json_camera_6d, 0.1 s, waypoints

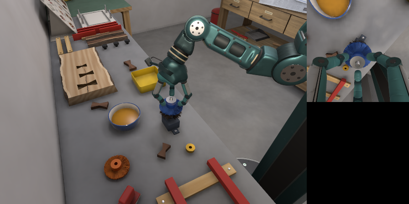R 64 -10 669, 4 73 68, 90 -32 28, 48, tips 0 -32 152, 28 16 152, -28 16 152. Base. Camera 1430, -4 -73 -68
{"arm": {"position": [0.064, -0.010, 0.669], "rotation": [-0.425, -0.605, 0.673, 0.904, -0.319, 0.285], "gripper": 0.048, "thumb": [0.000, -0.032, 0.152], "index": [0.028, 0.016, 0.152], "middle": [-0.028, 0.016, 0.152]}, "base": [0.000, 0.000, 0.000]}

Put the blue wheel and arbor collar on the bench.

{"arm": {"position": [0.064, -0.003, 0.677], "rotation": [-0.424, -0.610, 0.670, 0.905, -0.314, 0.286], "gripper": 0.051, "thumb": [0.000, -0.034, 0.153], "index": [0.029, 0.016, 0.153], "middle": [-0.029, 0.017, 0.152]}, "base": [0.000, 0.000, 0.000]}
